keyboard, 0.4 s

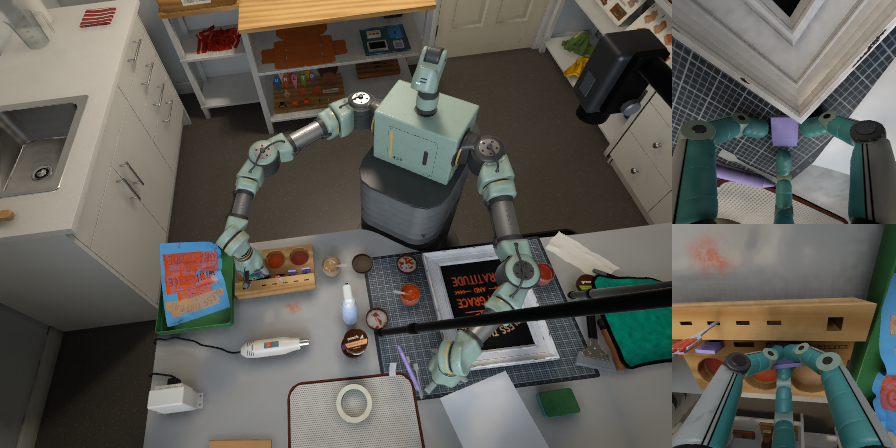R -338 1217 582, 10 99 1, -89 9 44, 3, tips 0 -7 146, 7 3 146, -11 6 147. L 229 1277 253, 0 100 0, 96 0 -29, 38, tips 0 28 133, 23 -14 132, -22 -13 133. Base. Camera 1280, -6 84 53, 100 7 0

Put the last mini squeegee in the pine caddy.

R> d5 f8 j6 x3 index 0 1 1 L> x14 thumb 0 -6 0 index -5 4 0 middle 5 4 0
